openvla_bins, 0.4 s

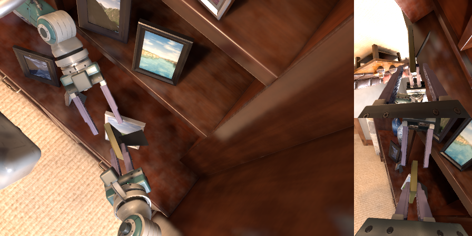R -136 78 647, -32 -53 79, 91 -41 9, 14. L -164 13 648, 34 86 38, 91 -41 9, 50. Camera 1048, 17 -29 -94

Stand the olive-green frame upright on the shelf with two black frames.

128 128 128 128 128 128 0 133 141 134 128 128 128 32
